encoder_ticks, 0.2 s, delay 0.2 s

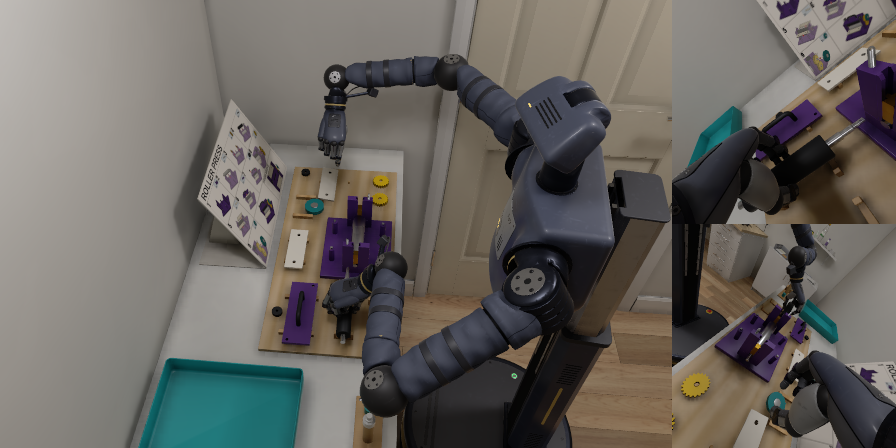R joints 90 55 -100 62 132 -82 -95, 560 -364 985, 0 0 -100, -10 99 0, 14, tips 15 26 124, 15 68 126, 6 43 74, -10 40 66, -21 39 60. L joints 59 32 -89 119 22 -92 93, 457 70 872, 0 0 -100, -99 -11 0, 29, tips 15 -24 124, 24 -68 126, 5 -68 125, -10 -40 62, -21 -40 56. Torso joints 730. Base. Camera 293 947 2147, 14 -67 -73, -98 -20 0
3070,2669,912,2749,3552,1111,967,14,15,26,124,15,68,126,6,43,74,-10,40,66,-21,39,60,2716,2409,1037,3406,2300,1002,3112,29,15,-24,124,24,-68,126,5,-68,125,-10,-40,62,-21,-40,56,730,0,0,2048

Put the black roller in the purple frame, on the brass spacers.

3068,2670,912,2749,3552,1112,965,15,15,26,124,15,68,126,6,43,73,-10,40,65,-21,39,60,2825,2374,1130,3468,2454,871,3095,13,18,-60,110,21,-49,120,5,-49,118,-9,-41,57,-21,-41,52,731,0,0,2048
